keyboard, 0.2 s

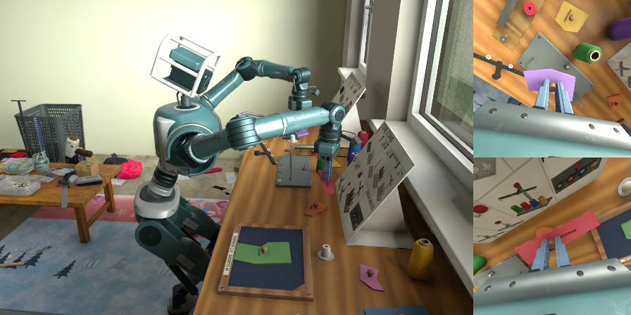R 280 533 1162, 0 100 0, -42 0 -91, 13. L 246 494 1559, 0 100 0, 35 0 -94, 13. Base. Camera 676, -1 37 93, 100 2 0

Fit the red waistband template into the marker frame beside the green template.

R> x13 L> x13 B -7 -33 0.3
